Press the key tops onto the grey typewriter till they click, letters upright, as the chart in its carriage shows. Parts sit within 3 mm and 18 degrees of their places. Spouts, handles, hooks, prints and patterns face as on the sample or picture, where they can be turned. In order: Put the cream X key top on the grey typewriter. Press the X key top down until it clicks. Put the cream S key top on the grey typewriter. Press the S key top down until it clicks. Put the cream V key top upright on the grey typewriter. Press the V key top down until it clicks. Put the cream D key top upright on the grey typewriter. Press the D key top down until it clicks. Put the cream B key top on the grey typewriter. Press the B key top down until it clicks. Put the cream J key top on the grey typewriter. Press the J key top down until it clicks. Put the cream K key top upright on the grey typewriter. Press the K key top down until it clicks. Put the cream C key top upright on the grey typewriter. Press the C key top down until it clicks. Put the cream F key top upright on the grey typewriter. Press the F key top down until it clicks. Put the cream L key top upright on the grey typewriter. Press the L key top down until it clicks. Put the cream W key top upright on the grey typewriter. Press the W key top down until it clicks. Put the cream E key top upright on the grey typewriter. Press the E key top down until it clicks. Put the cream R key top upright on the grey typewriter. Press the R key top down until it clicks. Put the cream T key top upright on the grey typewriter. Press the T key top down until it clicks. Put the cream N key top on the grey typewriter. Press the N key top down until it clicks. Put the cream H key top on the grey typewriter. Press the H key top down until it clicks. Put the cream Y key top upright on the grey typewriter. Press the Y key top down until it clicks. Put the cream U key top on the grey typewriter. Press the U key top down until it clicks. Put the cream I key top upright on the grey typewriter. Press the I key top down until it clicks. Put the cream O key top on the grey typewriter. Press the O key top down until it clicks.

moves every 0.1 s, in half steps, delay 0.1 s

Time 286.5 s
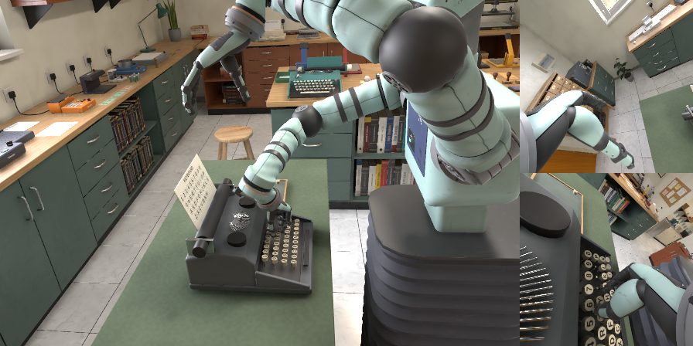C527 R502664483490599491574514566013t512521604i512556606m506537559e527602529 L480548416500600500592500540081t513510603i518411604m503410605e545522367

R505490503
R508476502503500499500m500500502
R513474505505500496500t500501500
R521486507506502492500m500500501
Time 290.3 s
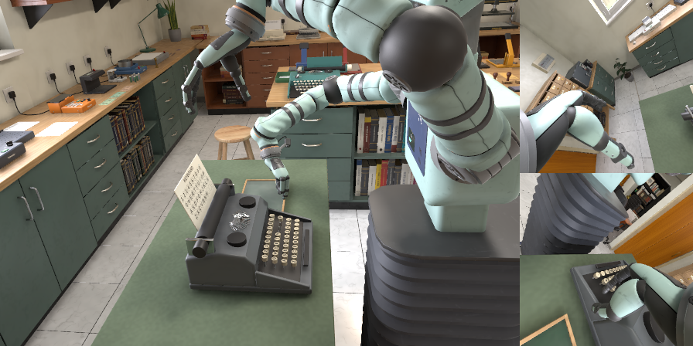C527 R505658525498600498521499402011t513522604i513556605m506536562e559594585 L480548416500600500592500540081t513510603i518411604m503410605e545522367

R467520528498578499500
R465524524500580500500
R465524524500578500500
R465524524500578500500
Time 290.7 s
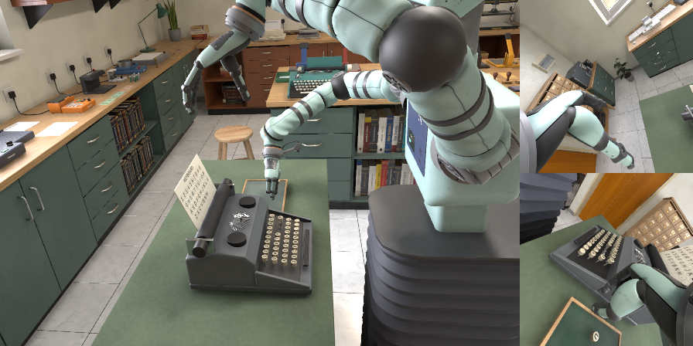C527 R499663531499600499469499405011t513522604i513556605m506536562e563594587 L480548416500600500592500540081t513510603i518411604m503410605e545522367

R466524523501576498500
R466522521500572500500
R471520516502564501500
R477518513502552501500
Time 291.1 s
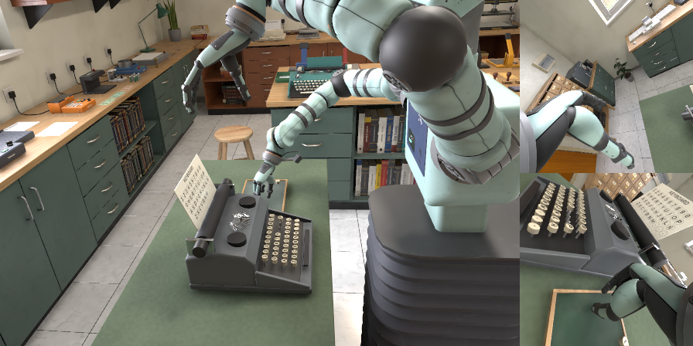C527 R490669537500600499418500442011t513522604i513556605m506536562e563593587 L480548416500600500592500540081t513510603i518411604m503410605e545522367

R484518510502534501500
R492518507502518501500
R497510501502508501500
R501502498
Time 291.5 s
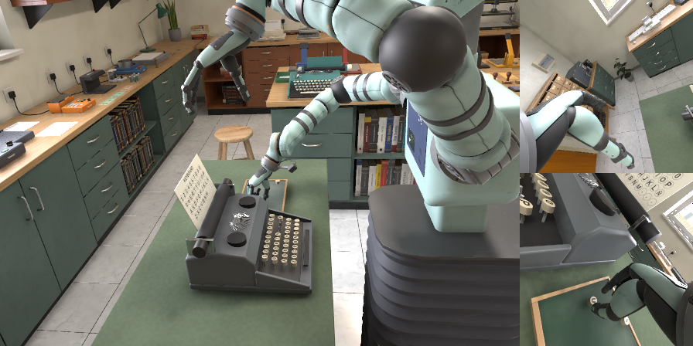C527 R487673539500600499408500462011t513522604i513556605m506536562e563597586 L480548416500600500592500540081t513510603i518411604m503410605e545522367

hold
hold
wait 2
R502498496
hold
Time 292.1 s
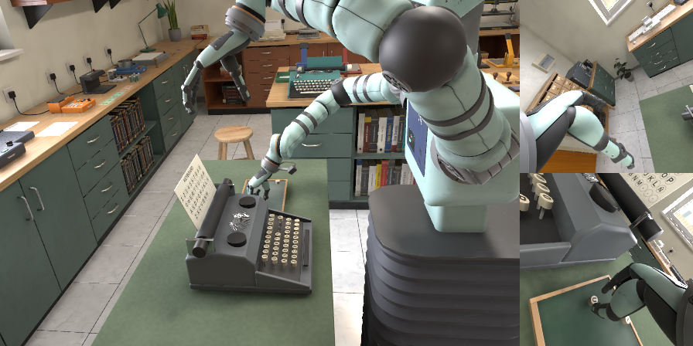C527 R487674539500600500407500462011t513522604i513556605m506536562e563598586 L480548416500600500592500540081t513510603i518411604m503410605e545522367

R502496496
hold
hold
hold
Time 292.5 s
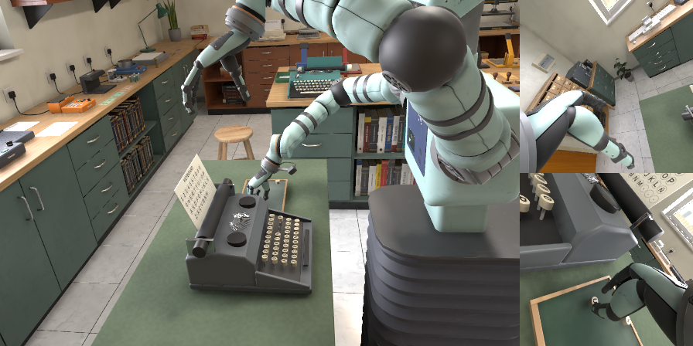C527 R487674539500600500407500462011t513522604i513556605m506536562e563599586 L480548416500600500592500540081t513510603i518411604m503410605e545522367

R500510500
R501520498
R503520499
R503516499
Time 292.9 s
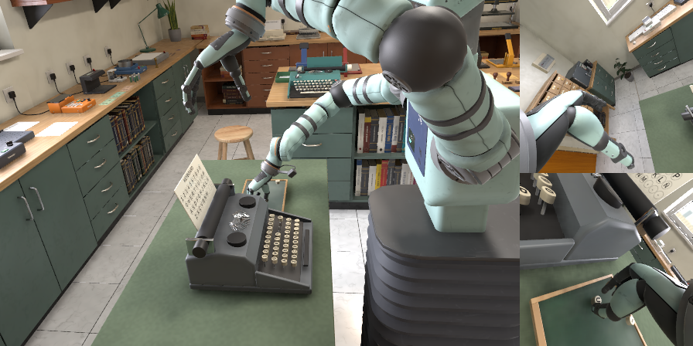C527 R487678539500600500407500462011t513522604i513556605m506536562e563601585 L480548416500600500592500540081t513510603i518411604m503410605e545522367

hold
hold
hold
Rt500504500i500496500
hold
